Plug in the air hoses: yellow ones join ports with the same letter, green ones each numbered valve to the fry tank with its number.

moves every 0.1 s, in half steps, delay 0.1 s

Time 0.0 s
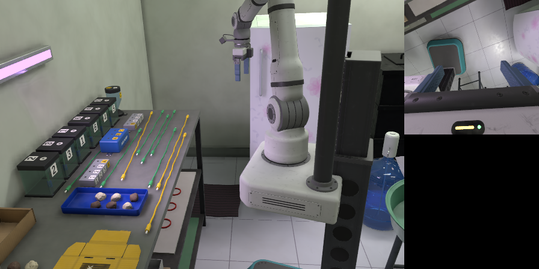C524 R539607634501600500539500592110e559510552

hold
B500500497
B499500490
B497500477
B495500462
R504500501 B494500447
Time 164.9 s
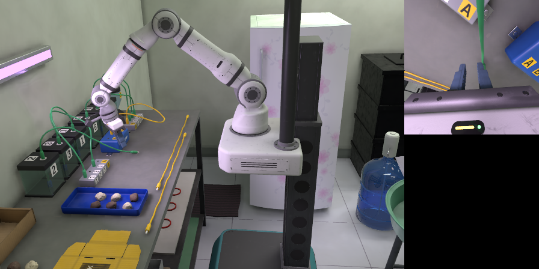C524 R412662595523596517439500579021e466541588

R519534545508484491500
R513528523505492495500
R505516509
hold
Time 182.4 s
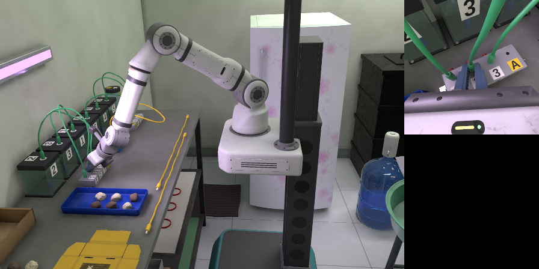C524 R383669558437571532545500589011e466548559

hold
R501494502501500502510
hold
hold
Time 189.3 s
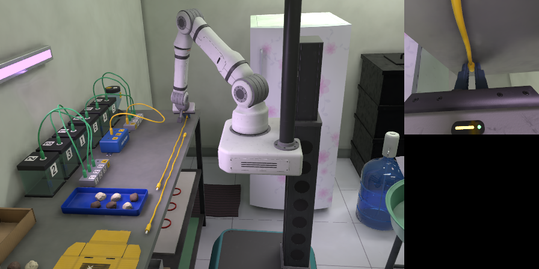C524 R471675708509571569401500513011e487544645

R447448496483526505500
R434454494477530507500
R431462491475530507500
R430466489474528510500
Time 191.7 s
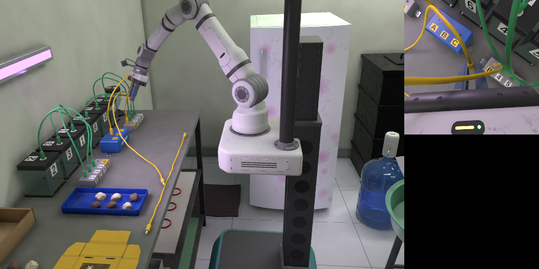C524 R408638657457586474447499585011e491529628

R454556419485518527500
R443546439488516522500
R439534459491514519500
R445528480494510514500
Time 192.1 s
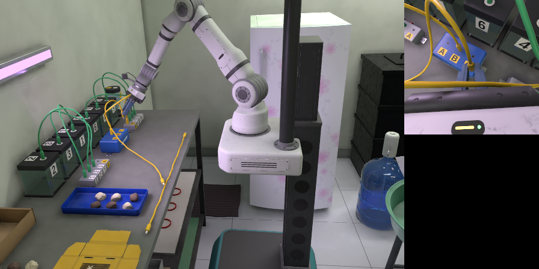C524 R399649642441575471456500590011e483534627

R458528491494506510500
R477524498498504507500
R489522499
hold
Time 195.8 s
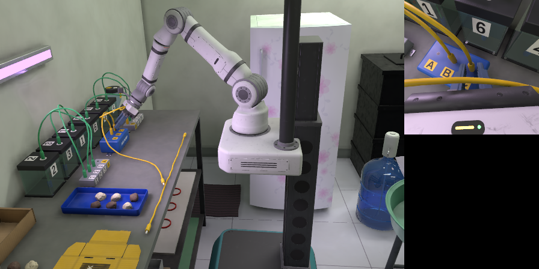C524 R392660640435570471460501592021e477542630

R540452516507506490500
R546450514509510479500
R551448512508516471500
R559452510510522468500
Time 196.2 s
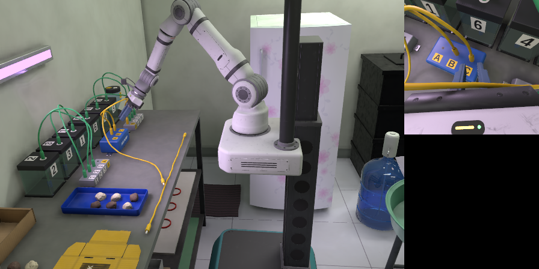C524 R401650644442579479466501594021e486531625

R568460504510526468500
R567474493506528471500
R559486487504530472500
R541496482502530470500
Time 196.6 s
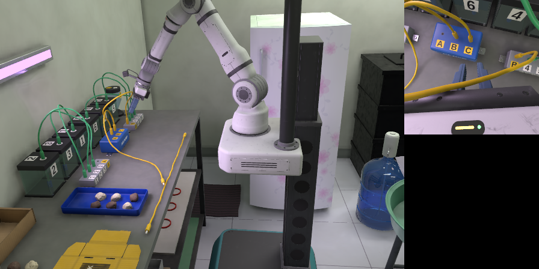C524 R414643643457590493485500599021e495522616

R516496483501528468500
R492496488501526466500
R477492492500526465500
R467490493498524465500
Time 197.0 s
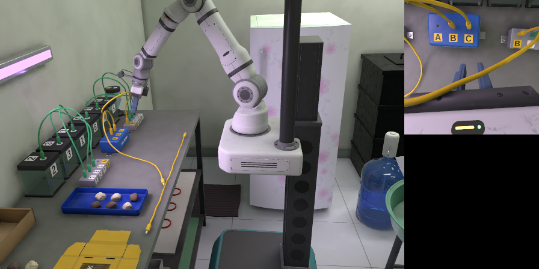C524 R414642641477597500503500600021e491523612

R461488494496524466500
R457488494494522464500
R452486493494522464500
R450486491492520465500
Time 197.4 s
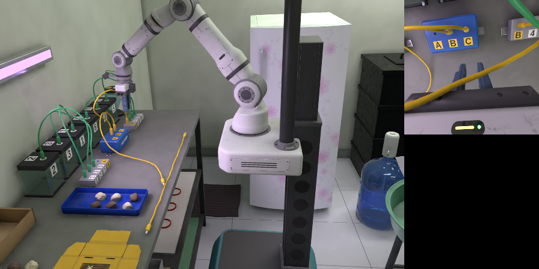C524 R405639639501600500519500598021e479532613

R448486492490520465500
R446488493488520466500
R445488491488520466500
R449490490489518468500
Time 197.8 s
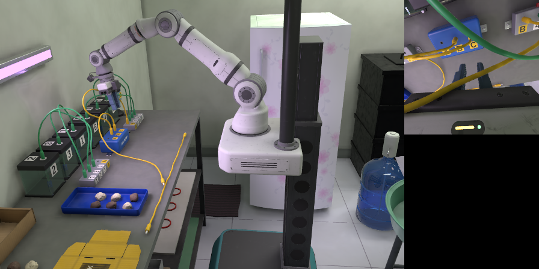C524 R395637638525597491533500594021e464549616

R454492490488514472500
R457496494487514477500
R463504494488512480500
R476512494491508484500
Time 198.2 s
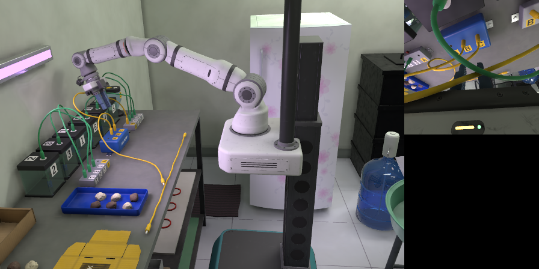C524 R386636636540590481543500591021e451576619

R488512495495504491500
hold
hold
hold
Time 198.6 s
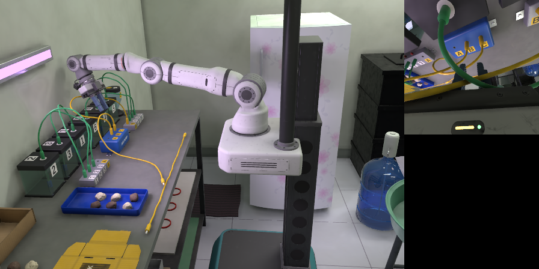C524 R384637636543588479544500590021e447590620

hold
hold
hold
R509498487500502500503
R520496474501504502500
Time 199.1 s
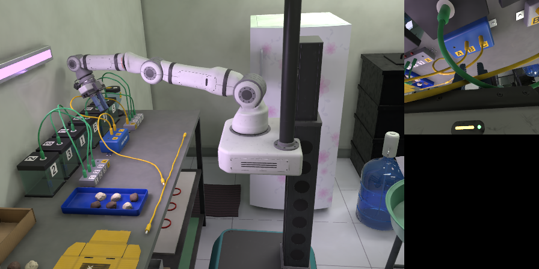C524 R384637636543588479544500590021e448587620

R531492464501506504500
R533494463501506504500
R539506447501510504500
R550516426501514504500
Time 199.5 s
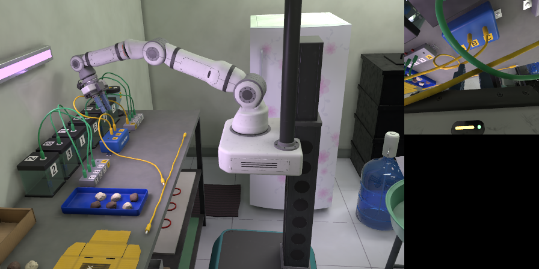C524 R390637629541589478548500588024e455563615

R561522408504516505500
R562528405504516505500
R561532408504516505500
R559532408504518505500
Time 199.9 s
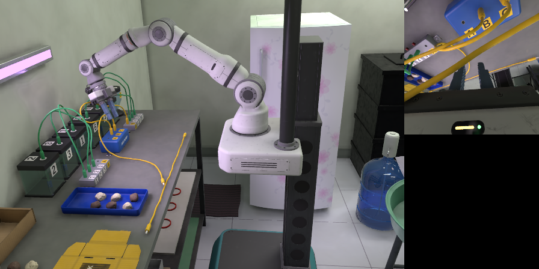C524 R402642611534591476557500582024e464545606

R560532410504518505500
R560534410503520503500
R563536414503520503500
R565536415504522505500
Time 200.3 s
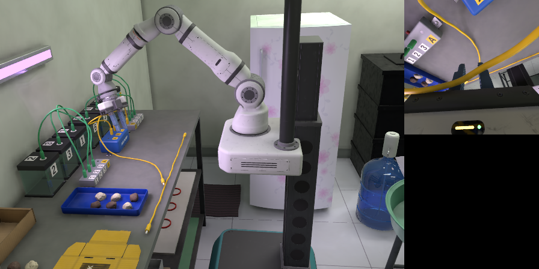C524 R413648595529592474566500575024e470538600

R570534418505524505500
R574534423505526503500
R580532431505530503500
R584532437505532503500
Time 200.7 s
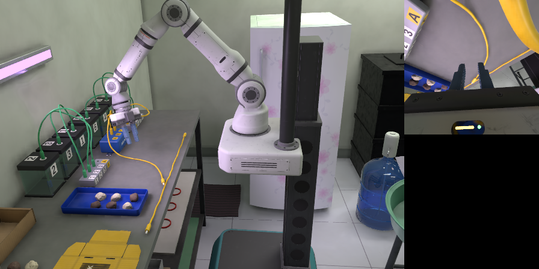C524 R429656577521594474579500562024e478529591

R584532437505532505500
R579534434505530505500
R568532441505526503500
R557528453504520501500
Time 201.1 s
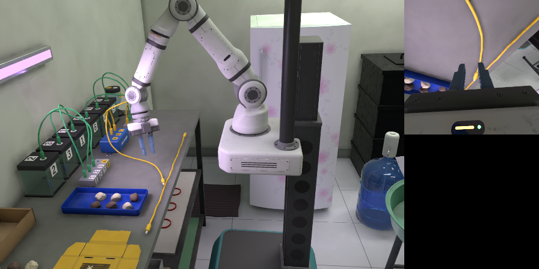C524 R445662564512596474590501543024e484525583

R536532467504512501500
R519534478
R507526490
hold
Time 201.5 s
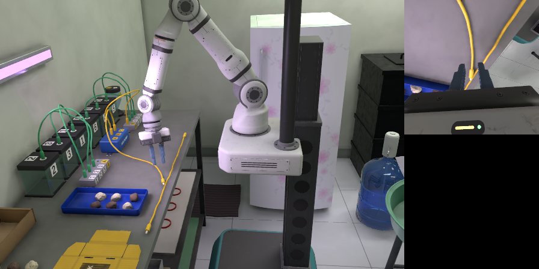C524 R452669558509597476593500536024e482526579

hold
hold
hold
hold
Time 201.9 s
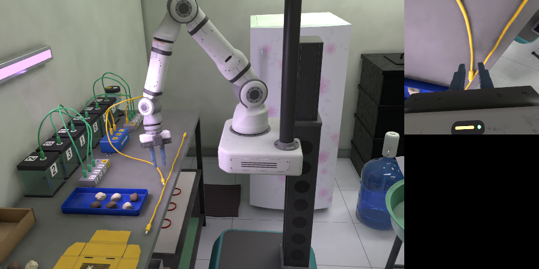C524 R452669558509597476593500536024e482527579

hold
hold
hold
R501518496
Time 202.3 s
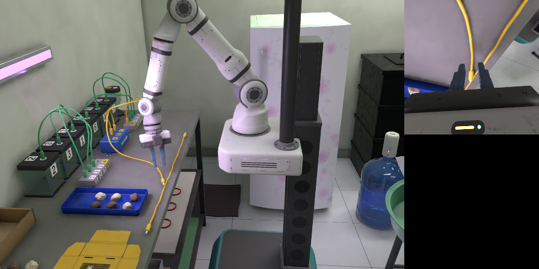C524 R452669558509597476593500536024e482527579

R504534491
R506542490
R504536491
R502528493
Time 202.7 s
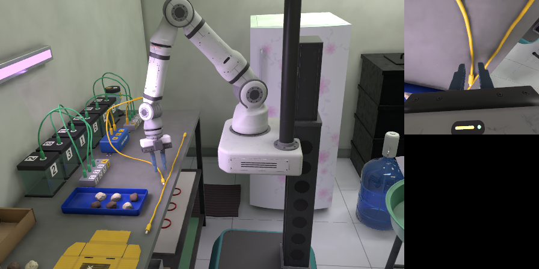C524 R453675557510597476593500536024e478530578

R500520494
R501510498
hold
hold
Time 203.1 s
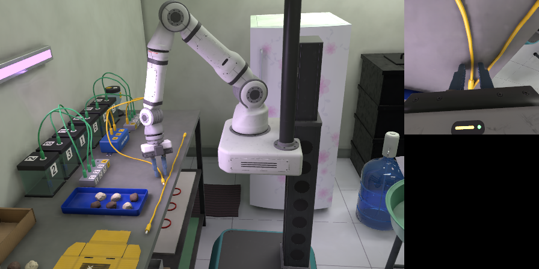C524 R453679556509597476593500536024e475533576

R502504499500500500483
hold
hold
hold
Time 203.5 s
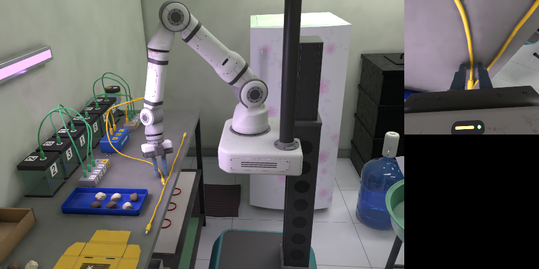C524 R454679556509597476593500537012e475533576

hold
hold
hold
hold
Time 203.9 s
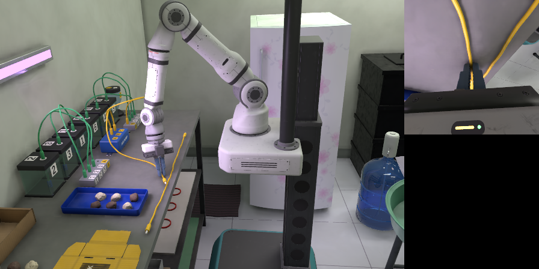C524 R454679556510597476593500536005e475533576

hold
R488488495498504501500
R476476490498506501500
R459474487498510501500
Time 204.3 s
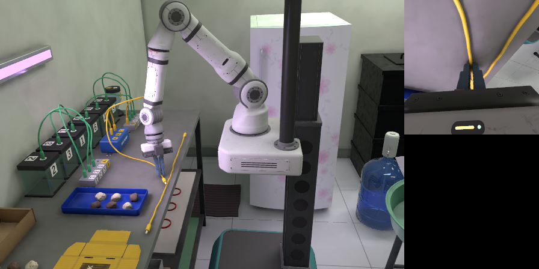C524 R451677555509597475594500534005e476532576

R449484483500512500500
R446496484500512500500
R454506486500510500500
R469516492500508500500
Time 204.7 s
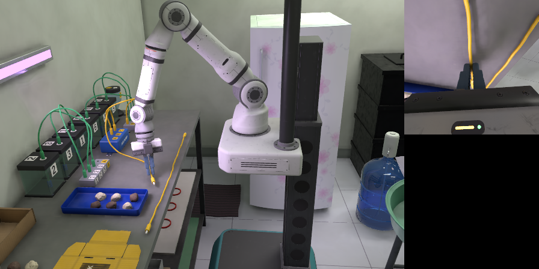C524 R442675552507596475596500527005e475533575

R482520495
R493514498
hold
R500500500
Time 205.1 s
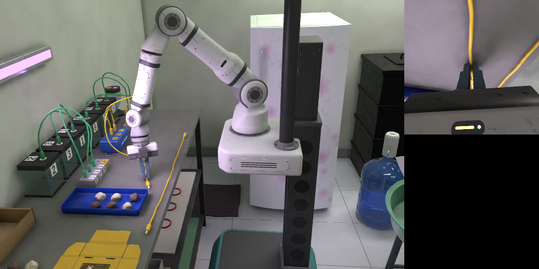C524 R439678552507596475597500525005e472536575

hold
hold
hold
R500500500500502500516
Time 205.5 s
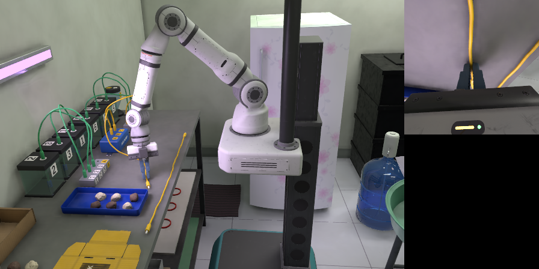C524 R439678551507597475597500525005e472536575

hold
hold
hold
hold
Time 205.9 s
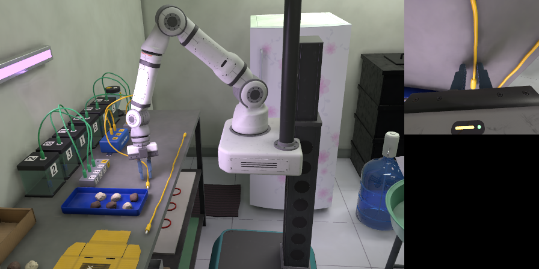C524 R439678551507597475597500524021e472536575

hold
R502494499
R502478499
R500460500498498501500
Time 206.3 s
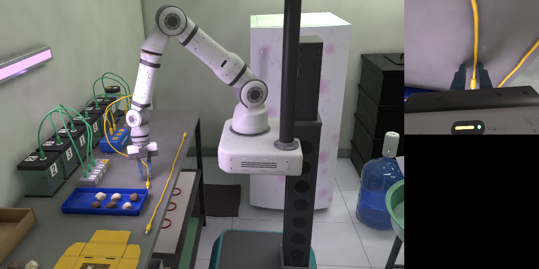C524 R439677551507596475597500524021e473535575

R501450498489498499500
R502454493480498495500
R502472491471498492500
R501488489464498491500
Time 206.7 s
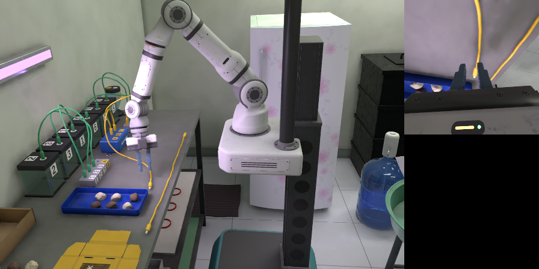C524 R440668550510593464597500526021e477531579

R502496491462500490500
R502496491460500491500
R503498489460498491500
R504502486464498491500
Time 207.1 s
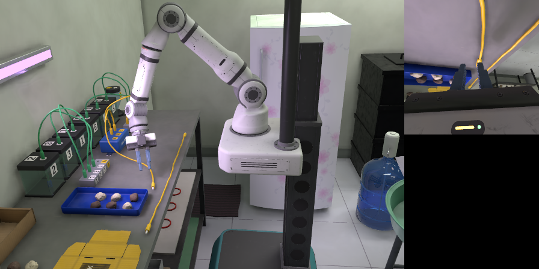C524 R440668549515581443597500526021e472535584

R505516482476500494500
R505526482487500498500
R505520488
R503508495
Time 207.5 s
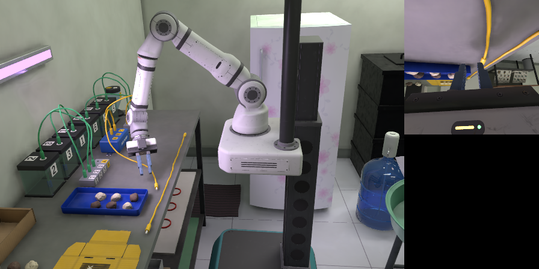C524 R441671545518570432596500526021e464543587

hold
hold
hold
hold
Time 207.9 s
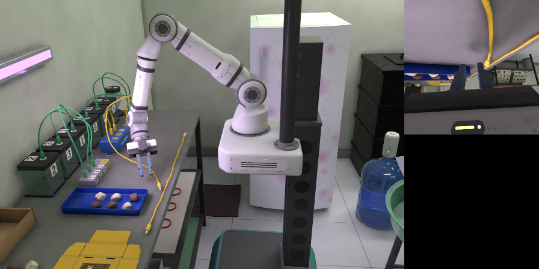C524 R441671545518571432596500526021e464543587

hold
hold
hold
hold
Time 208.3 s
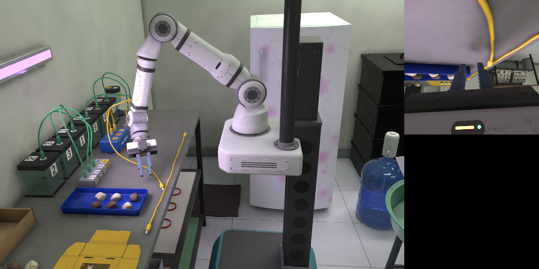C524 R441671545518571432596500526021e464543587

hold
hold
hold
hold
R521494494
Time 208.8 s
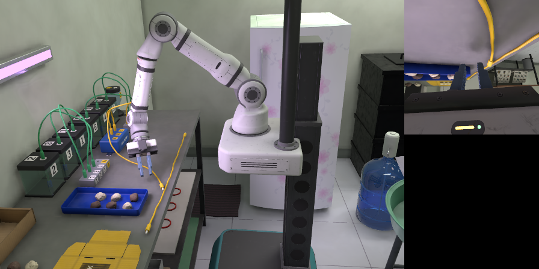C524 R441671545518571432596500526021e464543587

R544490487498498499500
R553490483498496499500
R548498484
R538504487500496500500
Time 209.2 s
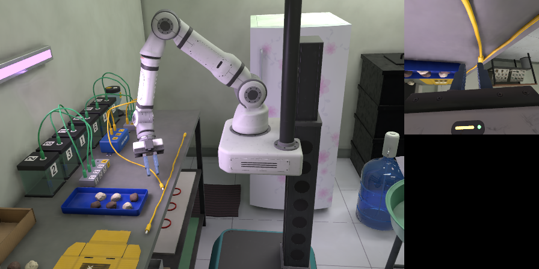C524 R450670542520570431596500528021e467540585

R533506491
R517504495
hold
R500500500
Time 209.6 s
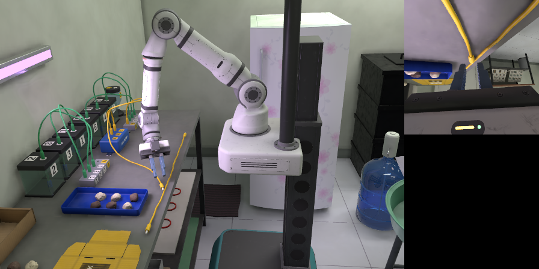C524 R454671541521570432596500529021e467540584

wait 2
R504506493500514500505
R506516484500528500500
R510524476500532500500
R507528475500524500500
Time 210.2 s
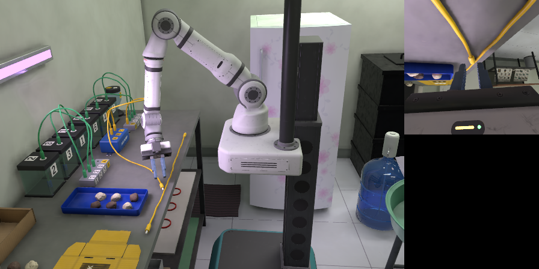C524 R455672540515570430598500520021e467540583

R504524476500514500500
R501518481
R501510489
R502510493500500500474
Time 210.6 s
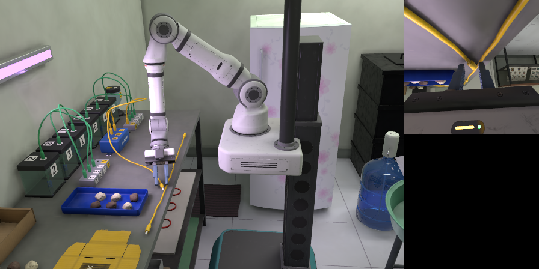C524 R456676535507570429600500509026e465543579

hold
hold
hold
hold
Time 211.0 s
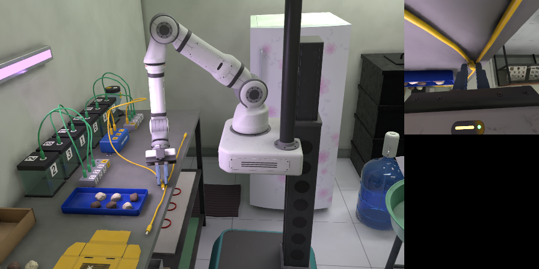C524 R457676535507570429600499509012e465543579

hold
hold
hold
hold
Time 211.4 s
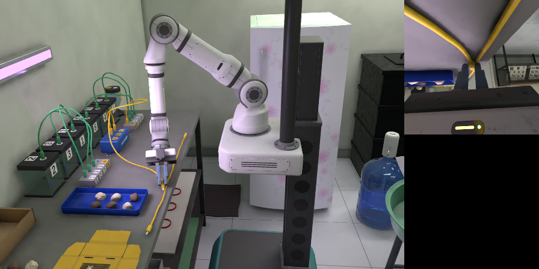C524 R457676535508569428600499509012e465543579

hold
R491486507503498503500
R490464522505496505500
R494446552509492504500
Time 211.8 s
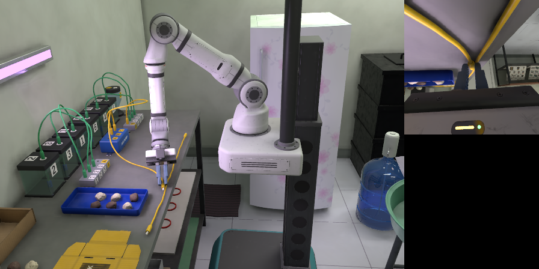C524 R456675536507570429599500510011e467540580

R500442581513490501500
R498448602515486502500
R499458613517484501500
R500464616520482503500
